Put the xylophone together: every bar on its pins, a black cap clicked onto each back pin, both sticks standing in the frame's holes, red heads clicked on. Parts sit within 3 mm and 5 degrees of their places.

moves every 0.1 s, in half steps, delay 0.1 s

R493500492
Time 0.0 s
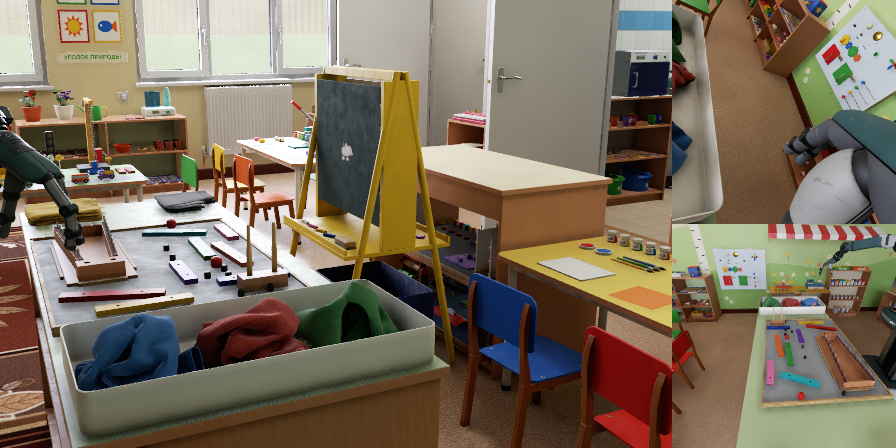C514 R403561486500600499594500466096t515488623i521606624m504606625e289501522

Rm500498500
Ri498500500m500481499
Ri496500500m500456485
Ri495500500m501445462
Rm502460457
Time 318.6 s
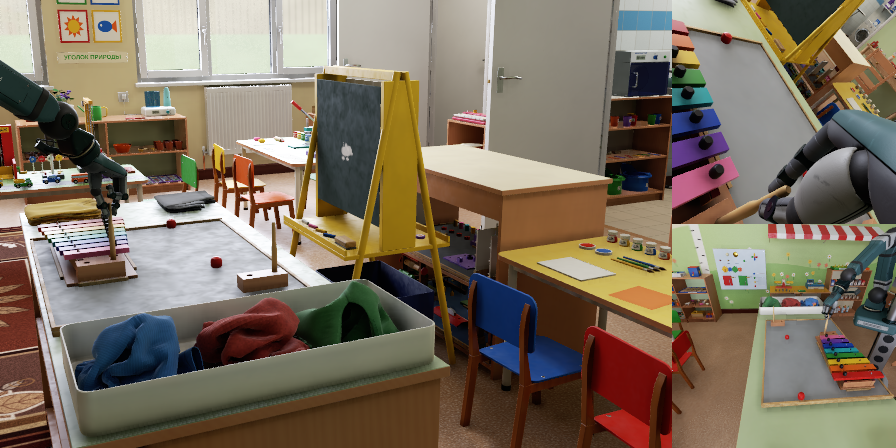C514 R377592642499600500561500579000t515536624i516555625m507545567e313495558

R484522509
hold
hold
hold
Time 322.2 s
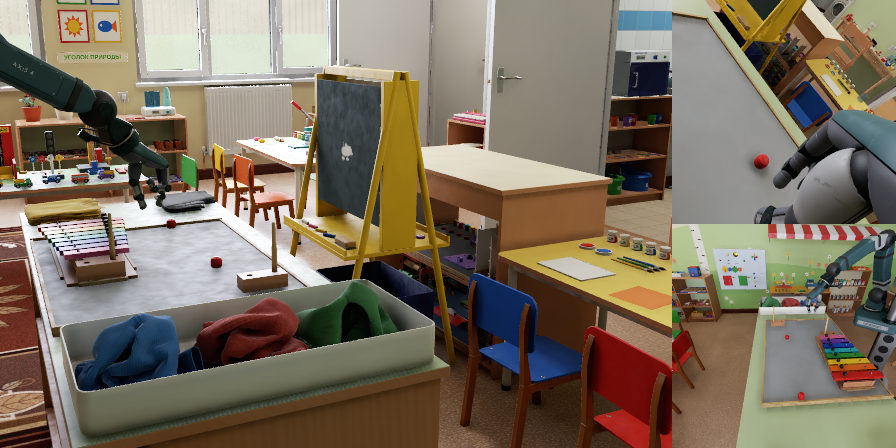C514 R406584638499600501575500567011t515528624i515565625m507544574e325499563

R601506490499516498500
R601504490499516498500
R602504492499514498500
R603504491500514496500
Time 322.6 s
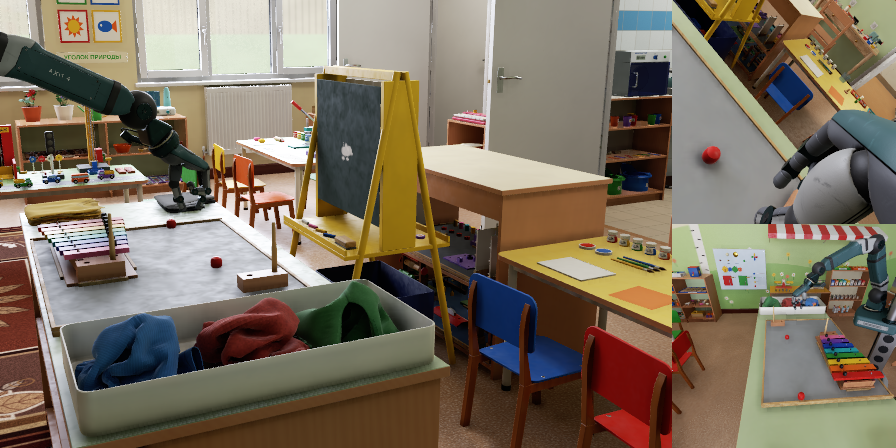C514 R428585635499600500581501558011t515528624i515565625m507544574e338506567

R603506491500514496500
R601504490499512498500
R599504491499512498500
R594504491499510498500
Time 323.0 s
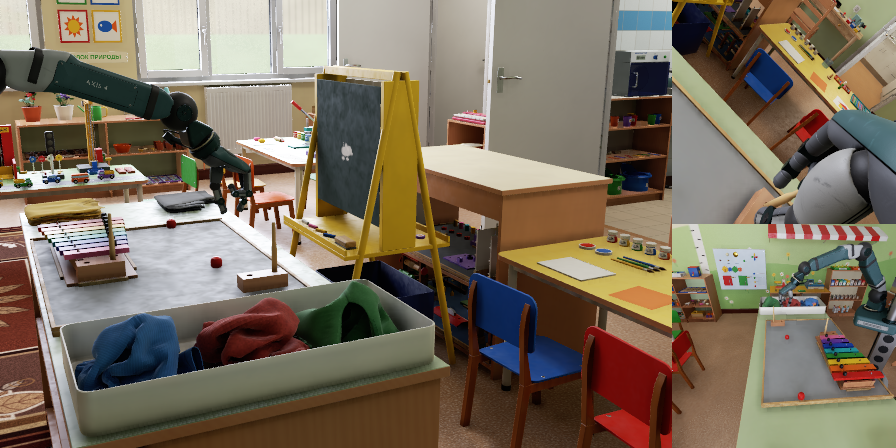C514 R450586632499600500586501551011t515528624i515565625m507544574e352516571

R576504495501508497500
R552504497501506497500
R523502500
hold
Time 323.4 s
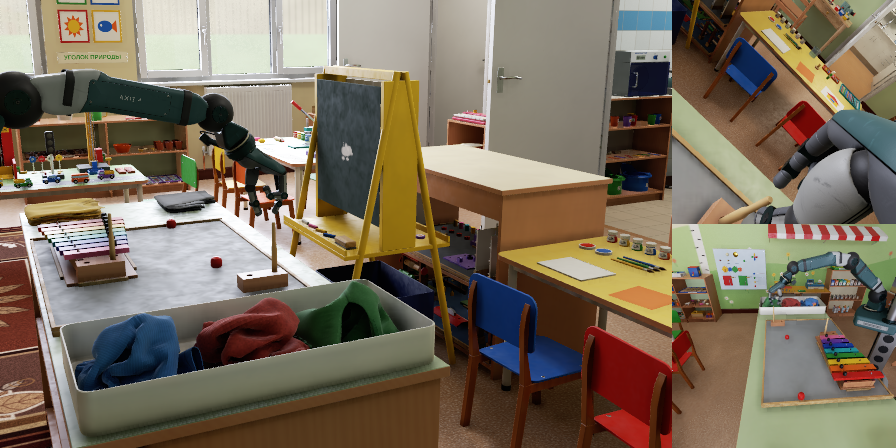C514 R466586630499600500589501547011t515528624i515565625m507544574e361526573

R492500507499500498500
hold
R493504509t500502500i500499500
R494518510t500501500
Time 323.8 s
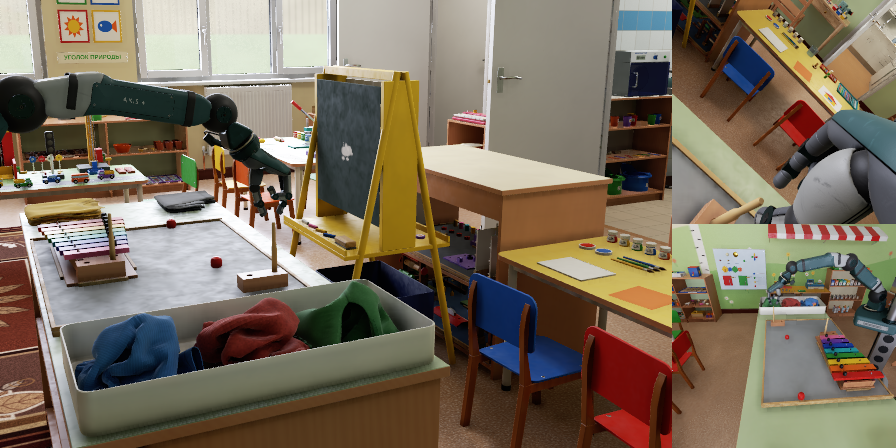C514 R466586629500600500588500547011t515529624i515565625m507544574e361526573

R496532509
R493540509
R492538507
R492536507
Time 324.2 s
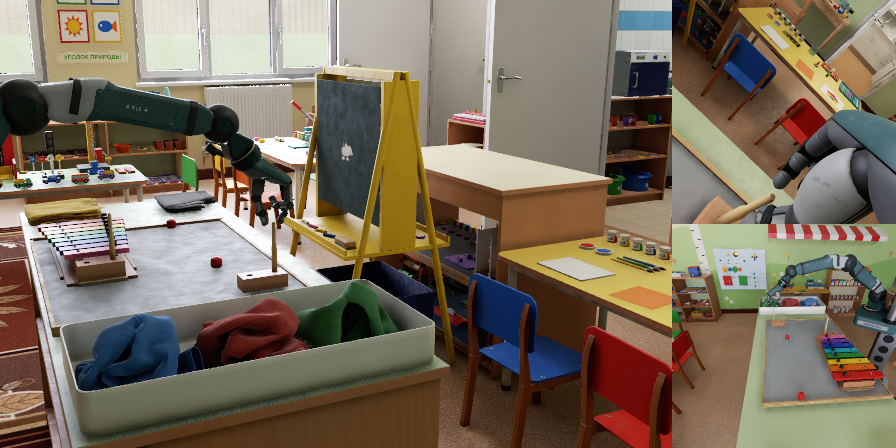C514 R466593629500600500588500547010t515529624i515564625m507544574e362528573

R493532509
R493520509
hold
hold
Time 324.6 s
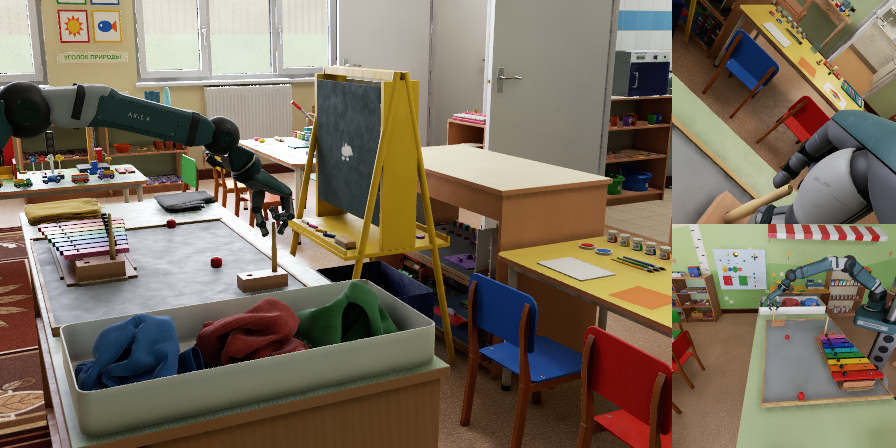C514 R467597630500600500588500547010t515529624i515564625m507544574e363529573

hold
hold
hold
R497502506
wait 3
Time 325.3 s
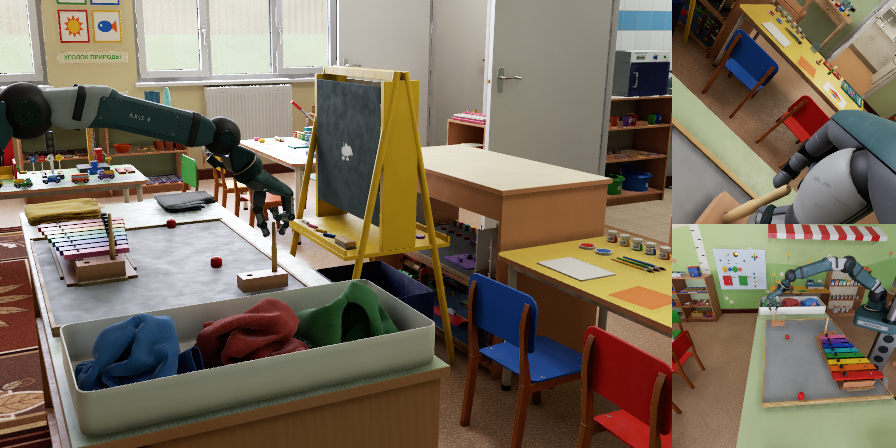C514 R467597629500600500588500547010t515529624i515564625m507544574e363529573

Rt500505500i500495500
hold
R492500507t500505500i501495500
Rt500505500i501495500
Rt500505500i501495500
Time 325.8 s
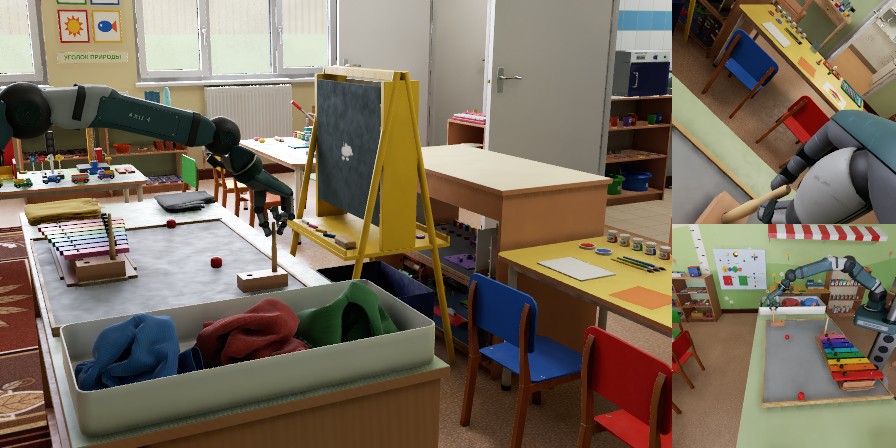C514 R467597629500600500588500547001t515535624i516558626m507544574e363529573

Rt500505500i500495500
Rt500501499i500498499
Rt500504498i500495498m500500498
Ri501495498m500500497
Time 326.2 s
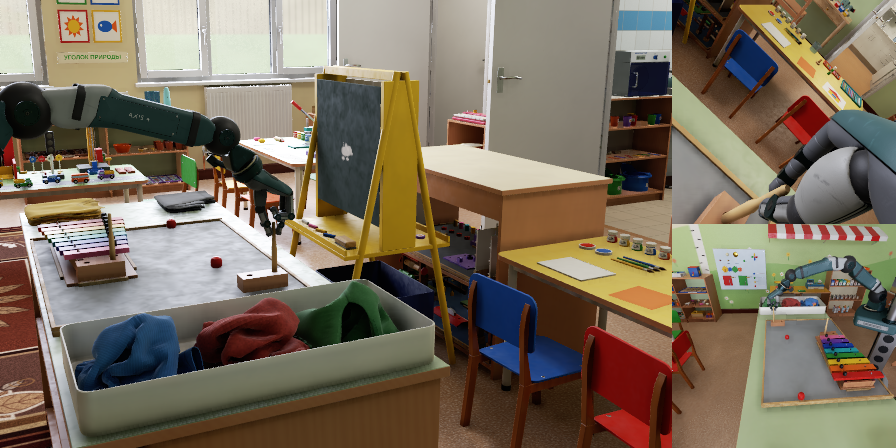C514 R467597629500600500588500547000t515537624i516556626m507544574e363529573

Rt501506499i501494499m500500497
Rm500500497
Rm500500497
Rt500506498m500500497
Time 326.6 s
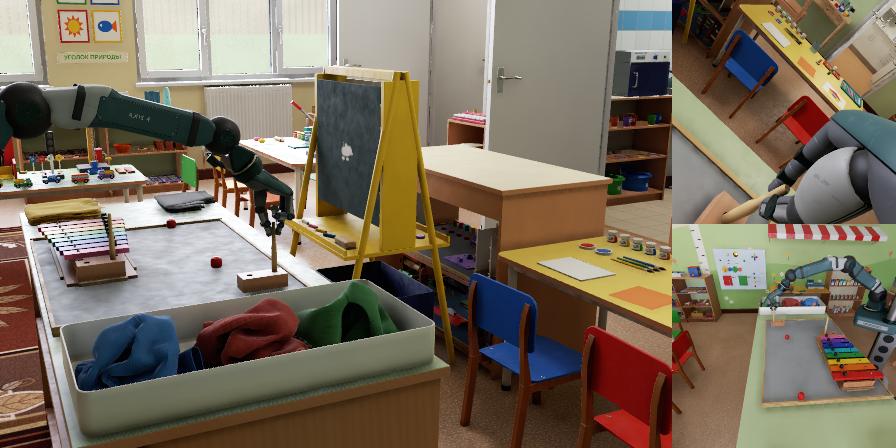C514 R467597629500600500588500547000t515537625i516556626m507544570e363529573

R493496509i501494498m500500497
R493472509
R488446507
R461432509499498498500
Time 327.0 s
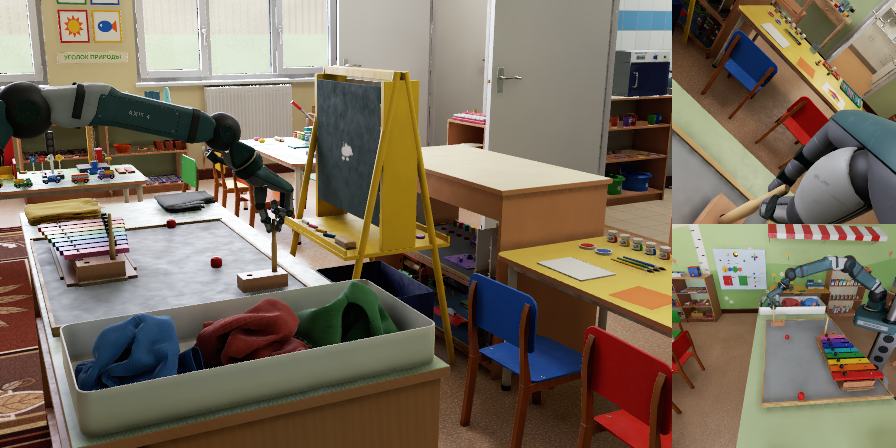C514 R467592629500600500588500547000t515537624i516555626m507544567e362528573

R431438513499496498500
R402458515500494500500
R388482515498492501500
R380496517498490501500t501505499i500495498
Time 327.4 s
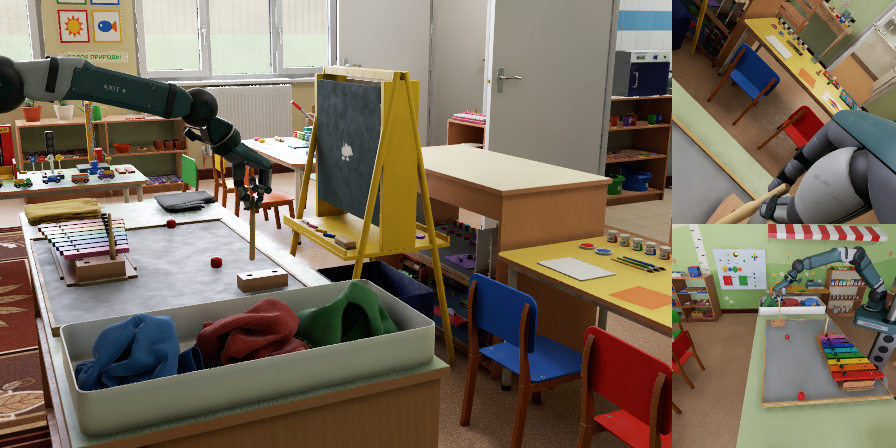C514 R451583630500600500586499551000t515537624i516555626m507544567e349514570

R377498519498488501500
R375496520498488501500t501506498i501495498
R377496519498488501500
R377498519498488501500
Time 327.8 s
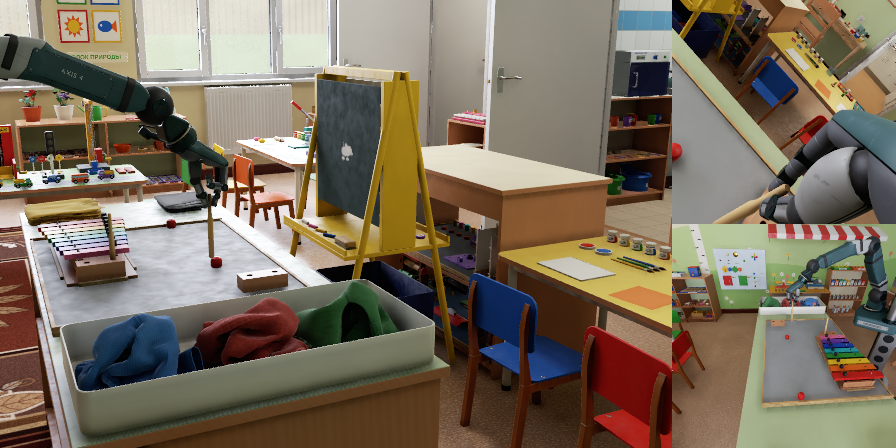C514 R428582631501600500582500558000t515537624i516556626m507544567e334503564

R375498520498486501500
R373498521498484501500
R373496521498484501500
R373496521498484501500
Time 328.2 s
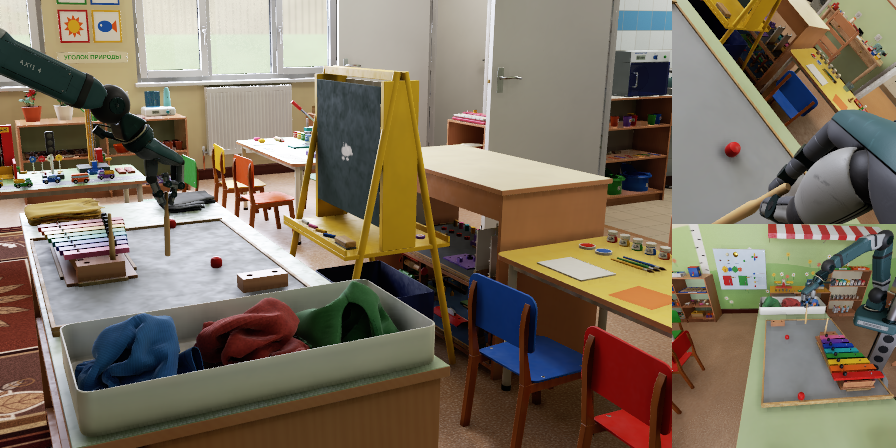C514 R405581633501600500575500566000t515537624i516556626m507544567e320497558

R371496522498482501500
R370498523498480501500
R370498523500480500500
R371498522500480500500
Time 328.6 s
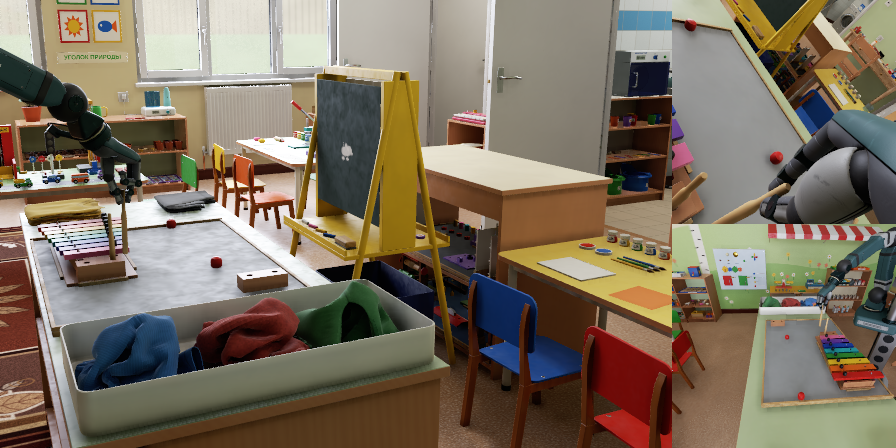C514 R382581634501600500565500576000t515537624i516556626m507544567e308493550

R377500523498480501500
R405514521498484501500
R437524518498490501500
R462520518
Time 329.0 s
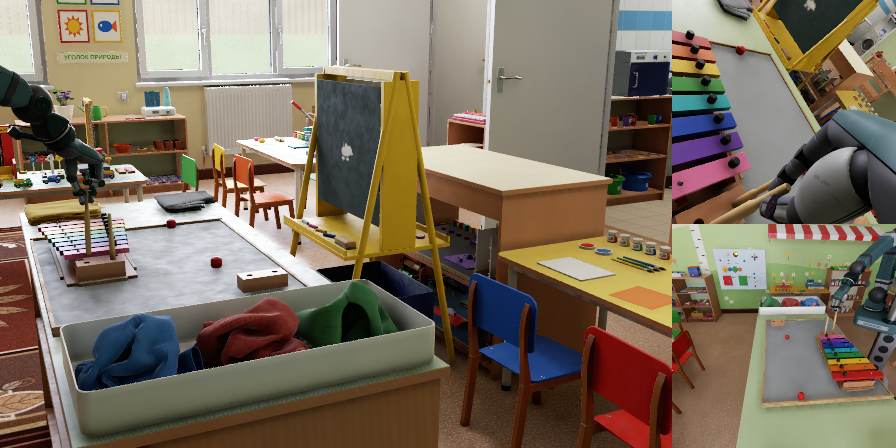C514 R366583635501600500556500583000t515537624i516556626m507544567e303493545

R474510515t501504499i500495499
hold
Rm500500501
Ri501495498
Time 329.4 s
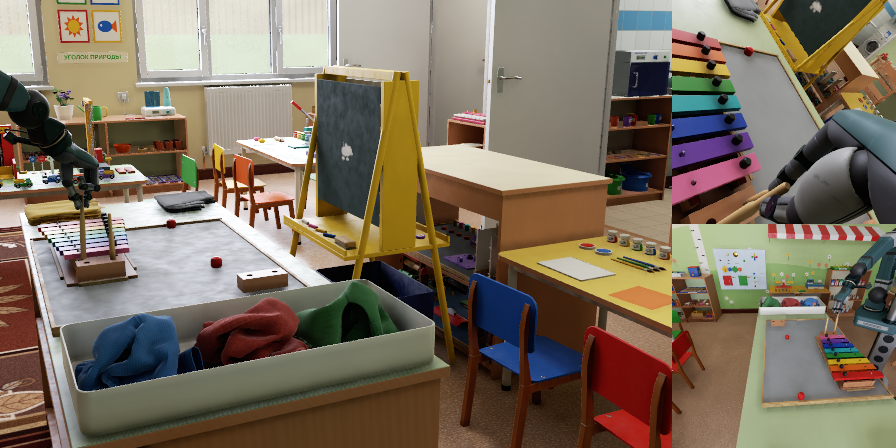C514 R365584636500600499556500583000t515537624i516556626m507544567e303493545

R484504512502502496500
R483508510507502496500
R482510508509502495500
R482510508509502495500
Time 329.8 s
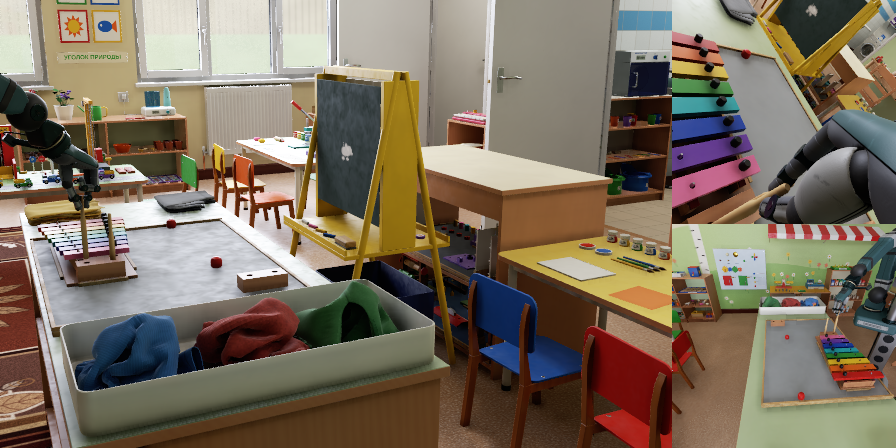C514 R364585636502600503556496583000t515537624i516556626m507544568e303493544

R483506510
hold
hold
R485502511497500499500
R485502511496500500500
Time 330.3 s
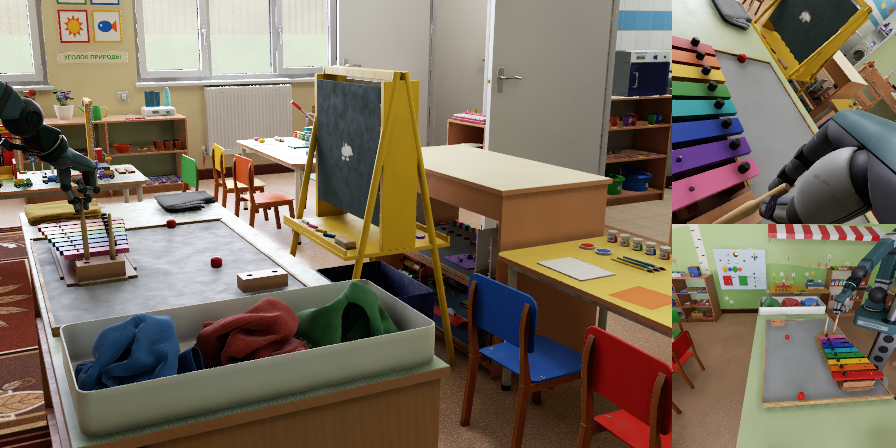C514 R364585636503600506556494582000t515537624i516556626m507544568e302493544

hold
hold
hold
R483502510
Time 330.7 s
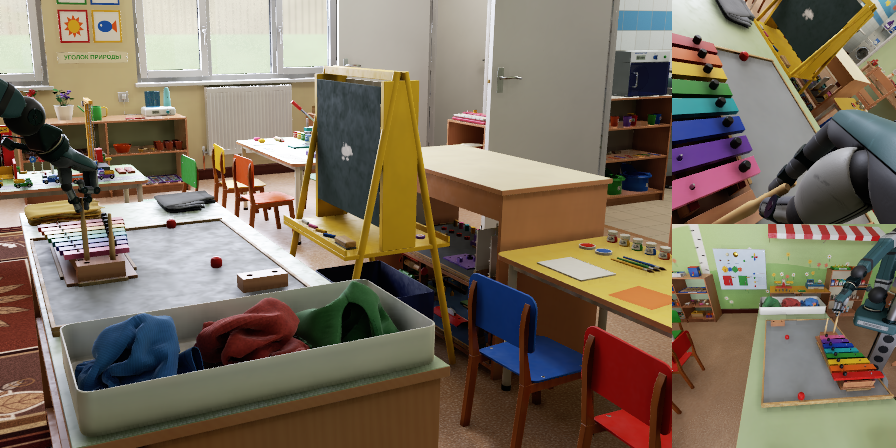C514 R364585636502600504556495583000t515537624i516556626m507544568e303493544

R483504510
R483508510
R484512509
R484512509
R484512509
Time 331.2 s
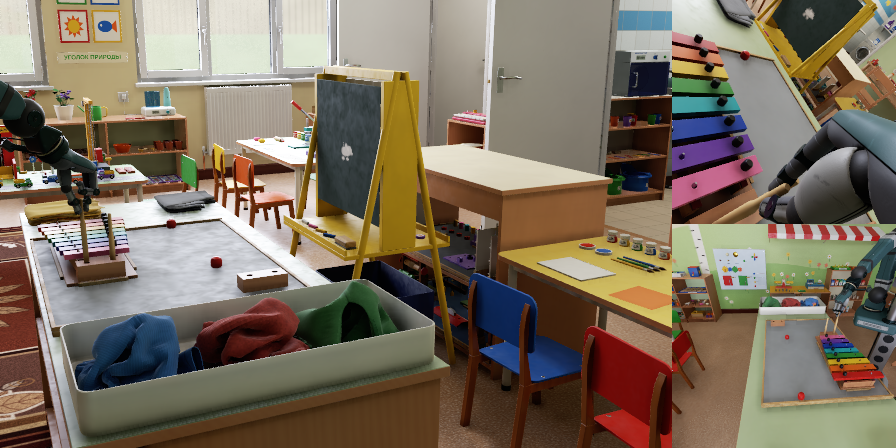C514 R364587636502600504556495583000t515537624i516556626m507544568e303493545

hold
hold
hold
R484516512
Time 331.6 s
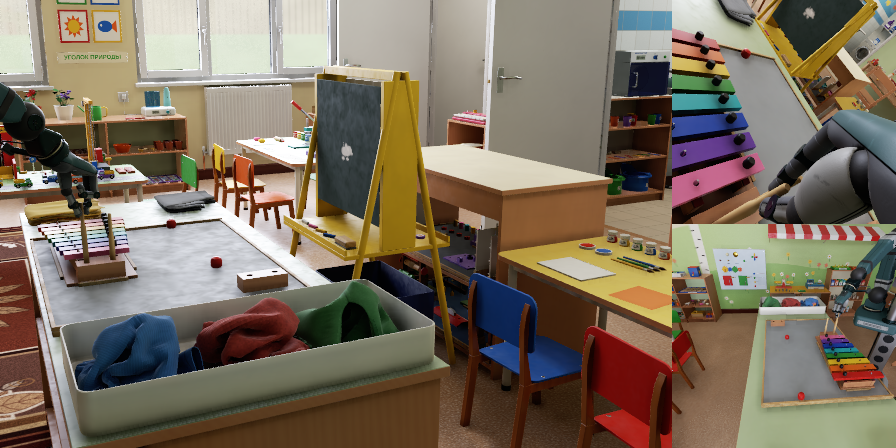C514 R364588636502600504556495583000t515537624i516556626m507544568e303493545

R484532512
R485538511
R484534509
R484520509
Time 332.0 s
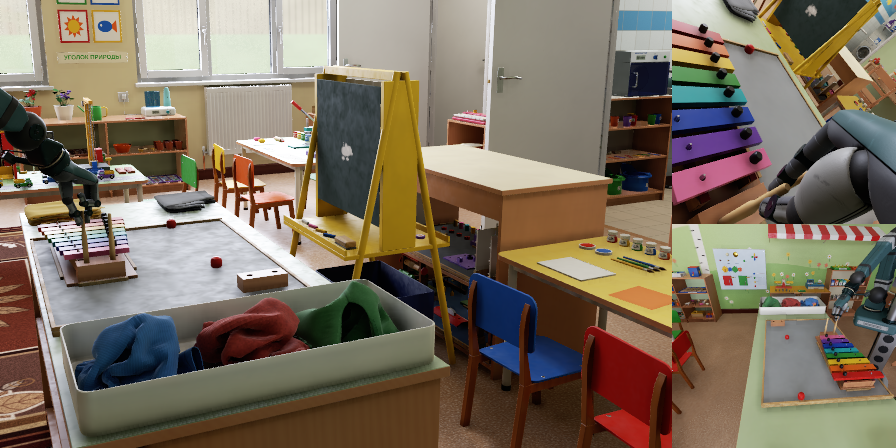C514 R364594636502600504556495583000t515537624i516556626m507544568e306493548

hold
hold
R484502509
Rt501503499i500497499
Rt500501500i500499500
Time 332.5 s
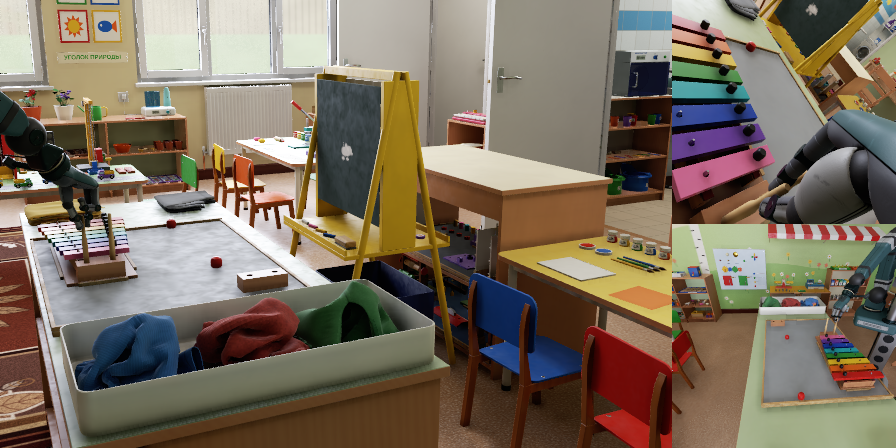C514 R364595636502600504556495583000t515537624i516556626m507544568e306493549

R485504511t500499500i500501500
Rt500497500i500503500
R485498511t500495500i500505500
R484472509t500492500i499509500m500500502
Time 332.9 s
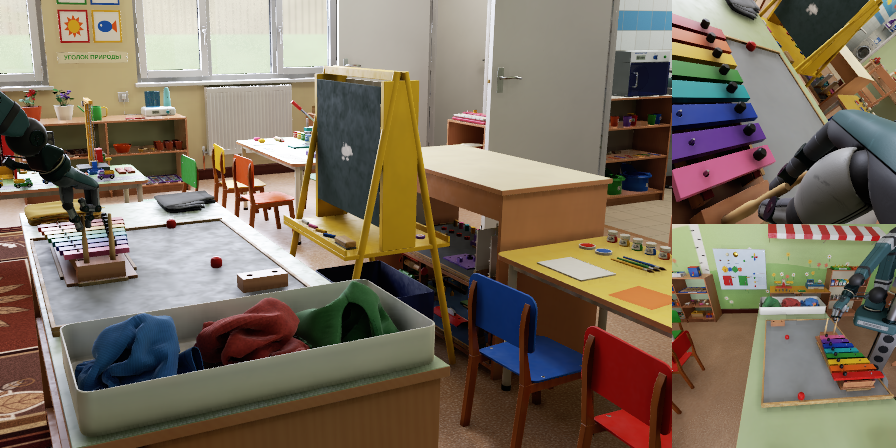C514 R364595636502600504556495583002t515534624i516559626m507544568e306493549

R483448510t500494500i499507500
R483442510m500500502
R485454511t500499500m499500502
R485474511m499500502
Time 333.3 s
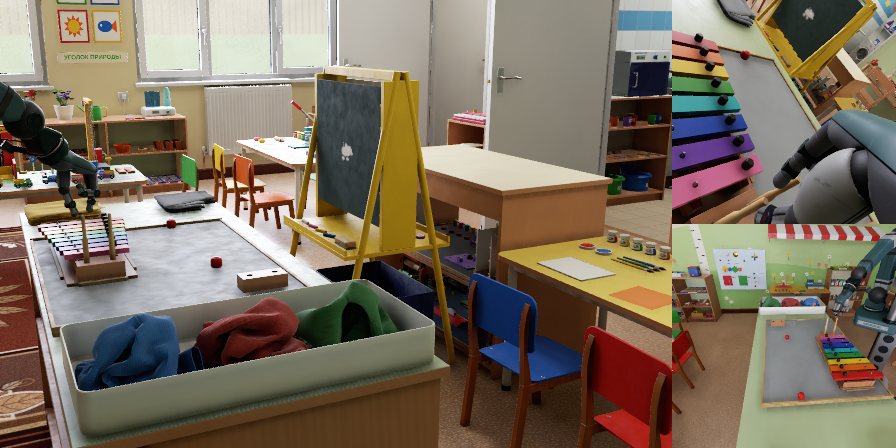C514 R364585636503600504556495583011t515528624i515565626m507544570e303493544

Rm500500502
Rm500500502
Rm500500502
Rm500500502
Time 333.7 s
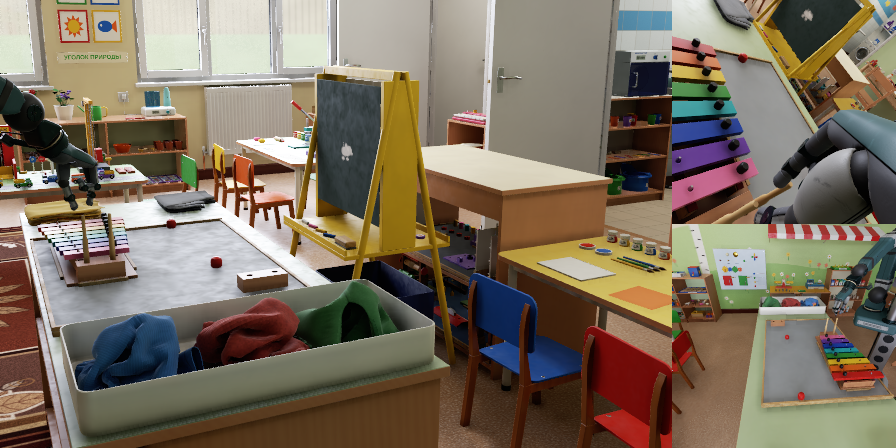C514 R364583636502600504556495583012t515528625i515566626m506544573e302493543

hold
hold
hold
hold
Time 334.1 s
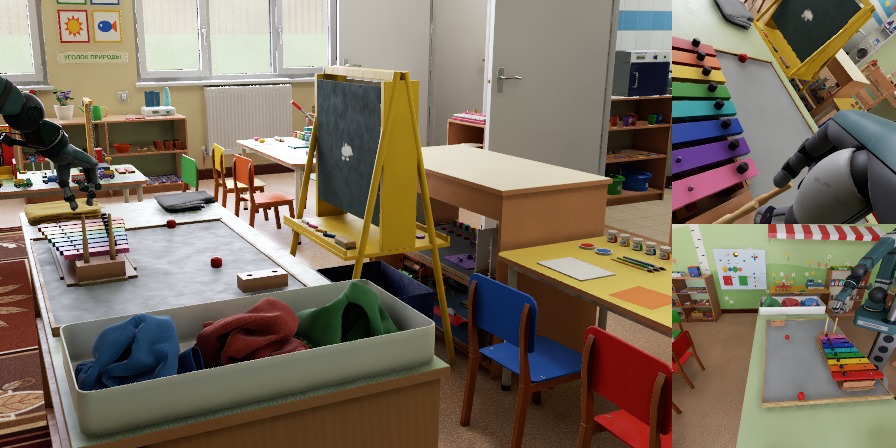C514 R364583636502600504556495583012t515528625i515566626m506544574e302493543

hold
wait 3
Rt500499500i500502500m500500501
Rt500491502i500512502m499501510
Rt500477502i502525502m498513534
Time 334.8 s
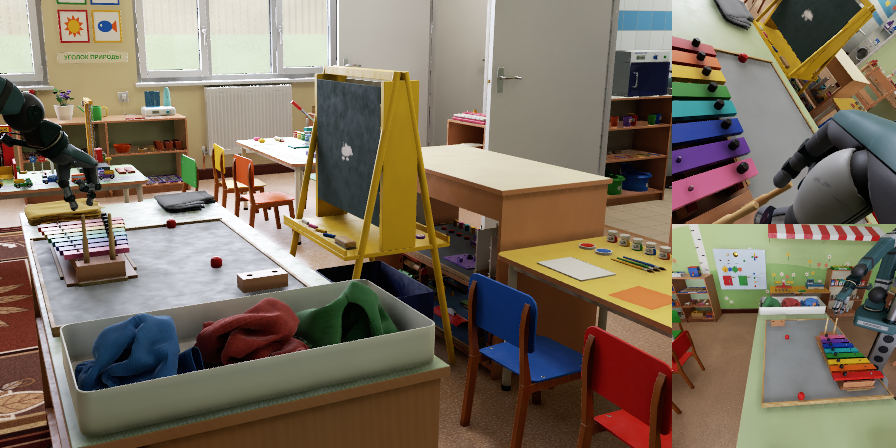C514 R364583636502600504556495583013t515527625i515567626m506544575e302493543

Rt500467499i506532499m499542547
Rt500470496i508524497m500554537
Ri506515497m502547516
Rt500491498m502526502
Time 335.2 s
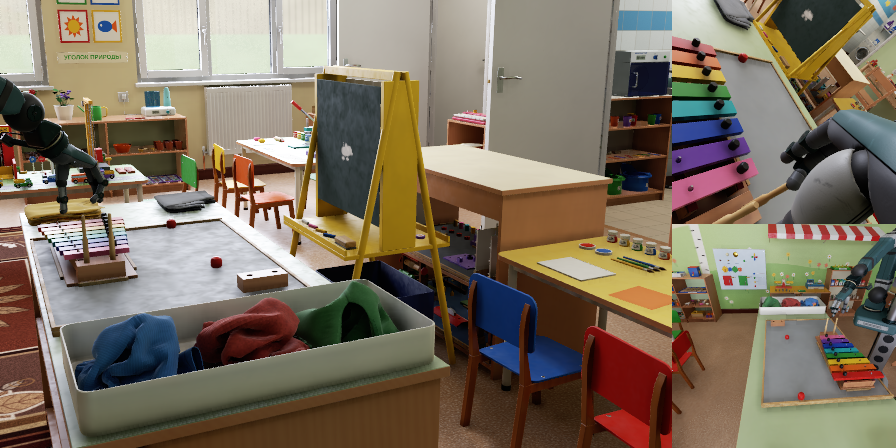C514 R364583636502600504556495583086t515494624i522601626m505589625e302493543

Ri501503499m501511499
hold
hold
R509514520497504499500t500517502i500488501m500488500
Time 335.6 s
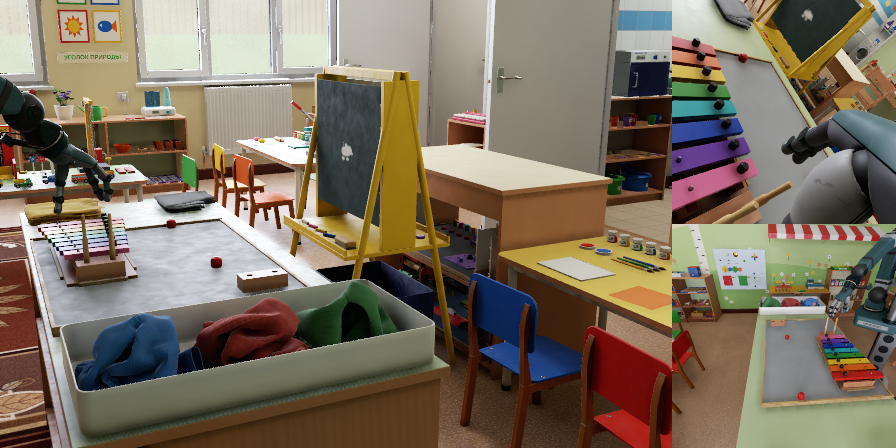C514 R364583636502600504556495583096t515488623i523604625m506606625e302493543

R539526531497508499500
R564538542497512499500i500489500m500488500
R573542545497512499500t500509499i501491499m500488500
R577544545497512499500t500509499i501491499m500488500
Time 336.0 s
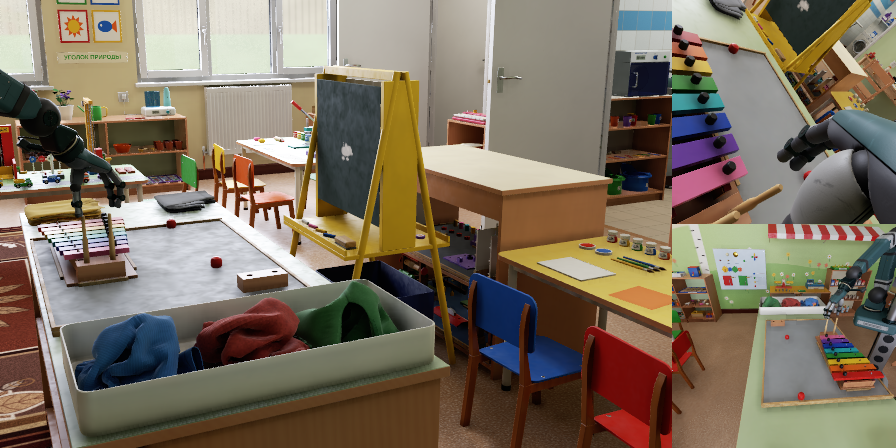C514 R375589640502600503560497580072t515504625i523591626m506592625e312495555

R580546546499512498500t500511500i500489500m500488500
R582544545499512498500t500512500i500488500m500488500
R582544545499510498500t500502500i500499500m500499500
R582544545499510498500t501504500i500498500m500499500
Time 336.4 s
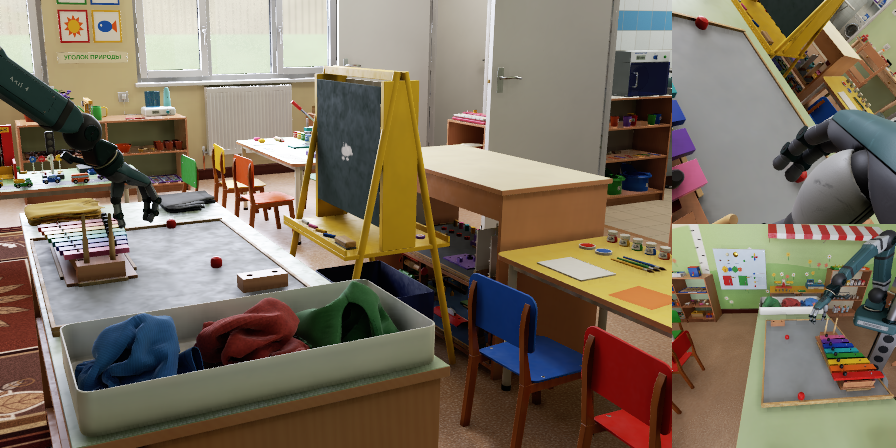C514 R394597648501600501566498575044t515517625i524577625m506577625e325501569

R584544544499510498500t500502500i500496500m500496500
R584544544499508498500t500503500i500495500m500495500
R583544542499508498500t500501500i500499500m500499500
R581544543499508498500t500506499i500498499m500498499
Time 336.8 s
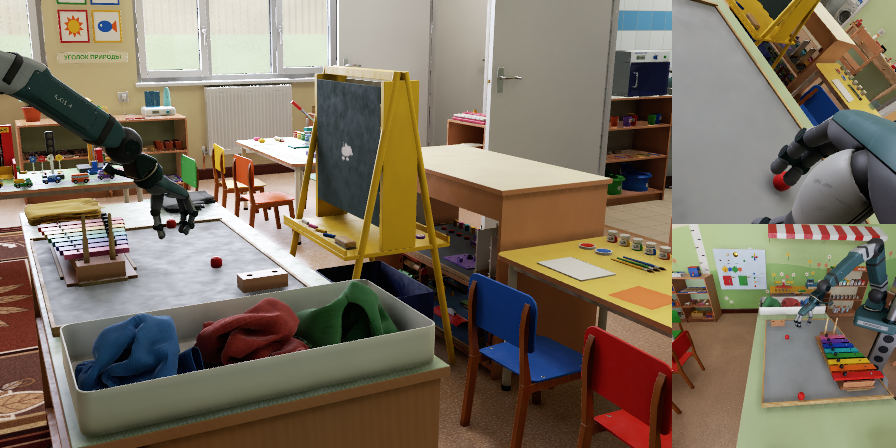C514 R412606655500600500570500571040t515519624i524574625m506574625e339512579

R577540541499506498500t500502500i500499500m500499500
R561532534499506498500t500504500i500497500m500497500
R540522525t500498500i500500501m500499500
R516510516t500498500
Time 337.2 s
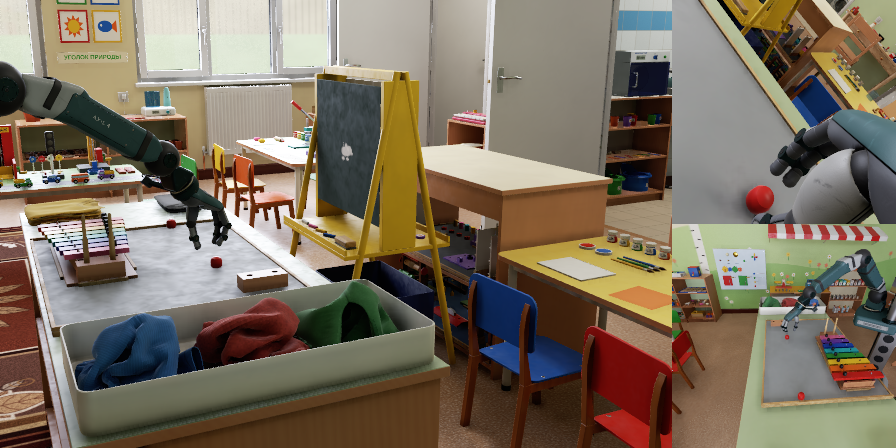C514 R428614661500600500573501568034t515523624i524572625m506573625e349523586

Rm500501500
hold
hold
hold
